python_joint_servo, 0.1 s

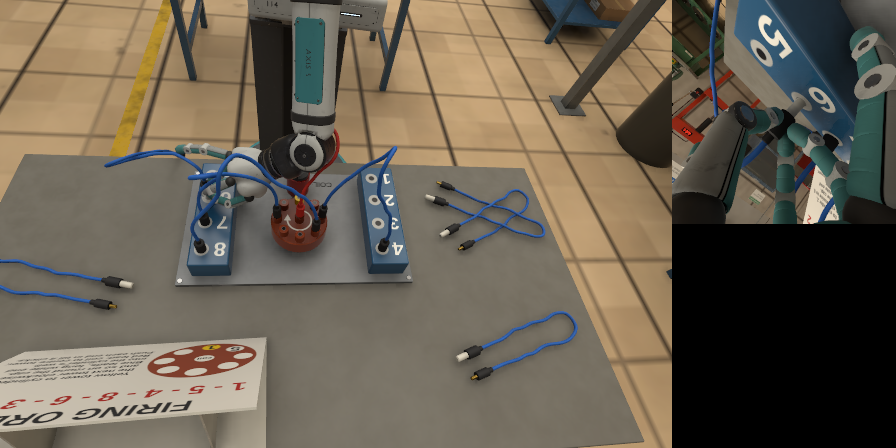R joints -7 55 99 -65 62 60, 579 -135 901, -2 -81 -59, 100 -3 0, 12, tips 0 -14 147, 90 -29 145, 6 10 145, -8 14 147, -89 -30 145. Torso joints 755. Base. Camera 1055 63 1537, -54 9 -84, -2 99 12
arm.servo_j([-0.127, 0.953, 1.722, -1.129, 1.078, 1.047])
arm.gripper.move(0.012)
arm.move_thumb(0.000, -0.014, 0.147)
arm.move_index(0.090, -0.029, 0.145)
arm.move_middle(0.006, 0.010, 0.145)
arm.move_ring(-0.008, 0.014, 0.147)
arm.move_little(-0.089, -0.030, 0.145)
torso.move(0.755)
base.move(0.000, 0.000, 0.000)

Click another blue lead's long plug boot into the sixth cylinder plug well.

arm.servo_j([-0.127, 0.966, 1.715, -1.131, 1.076, 1.052])
arm.gripper.move(0.000)
arm.move_thumb(0.000, -0.006, 0.142)
arm.move_middle(0.005, 0.006, 0.143)
arm.move_ring(-0.004, 0.006, 0.143)
arm.move_little(-0.090, -0.029, 0.145)
